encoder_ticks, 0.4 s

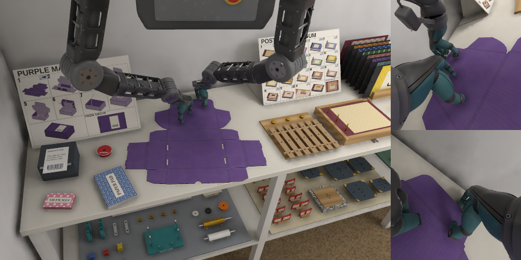R joints -3 9 -42 73 -14 -39 36, 352 -43 1, -12 -3 -99, 95 28 -13, 28, tips 16 17 107, 16 78 108, 6 44 74, -10 40 67. L joints -13 22 -53 88 -26 -30 46, 238 33 17, -1 -2 -100, -86 51 -1, 36, tips 16 -13 124, 16 -85 125, 6 -44 73, -10 -40 65. Torso joints 764. Base. Camera -860 83 908, 75 -6 -66, -6 -100 3
2012,2148,1570,2881,1893,1604,2460,28,16,17,107,16,78,108,6,44,74,-10,40,67,1895,2298,1441,3046,1748,1703,2572,36,16,-13,124,16,-85,125,6,-44,73,-10,-40,65,764,0,0,2048

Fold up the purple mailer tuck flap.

1994,2158,1568,2923,1895,1576,2454,25,16,17,107,17,71,107,6,44,74,-10,40,67,1889,2290,1448,3020,1727,1715,2582,48,15,-4,124,15,-91,125,6,-44,73,-10,-40,65,763,0,0,2048
